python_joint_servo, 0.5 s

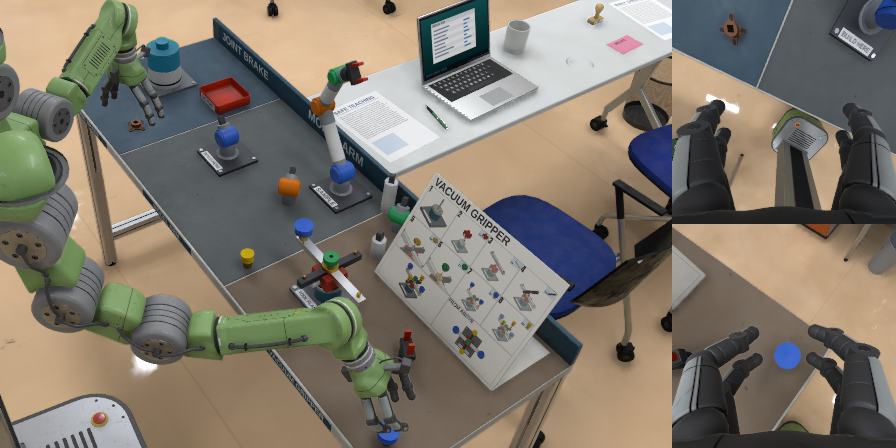R joints 30 10 38 57 146 85 -100, 596 -542 110, 40 -40 -83, -71 -71 0, 54, tips 18 -35 146, 18 35 147, -18 35 147, -18 -35 147. L joints 38 -8 86 33 126 142 -152, 440 475 186, 3 0 -100, 53 -85 1, 126, tips 18 74 147, 18 -74 147, -18 -74 147, -18 74 147. Torso joints 739. Base. Camera -2 -1156 1400, 40 60 -70, 87 -50 7
right.servo_j([0.530, 0.166, 0.669, 1.001, 2.555, 1.488, -1.742])
right.gripper.move(0.054)
right.move_thumb(0.018, -0.035, 0.146)
right.move_index(0.018, 0.035, 0.147)
right.move_middle(-0.018, 0.035, 0.147)
right.move_ring(-0.018, -0.035, 0.147)
left.servo_j([0.669, -0.134, 1.508, 0.568, 2.191, 2.479, -2.647])
left.gripper.move(0.126)
left.move_thumb(0.018, 0.074, 0.147)
left.move_index(0.018, -0.074, 0.147)
left.move_middle(-0.018, -0.074, 0.147)
left.move_ring(-0.018, 0.074, 0.147)
torso.move(0.739)
base.move(0.000, 0.000, 0.000)

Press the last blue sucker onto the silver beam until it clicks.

right.servo_j([0.537, 0.184, 0.605, 0.972, 2.584, 1.386, -1.689])
right.move_middle(-0.018, 0.036, 0.146)
right.move_ring(-0.018, -0.036, 0.147)
left.servo_j([0.669, -0.135, 1.509, 0.568, 2.190, 2.479, -2.647])
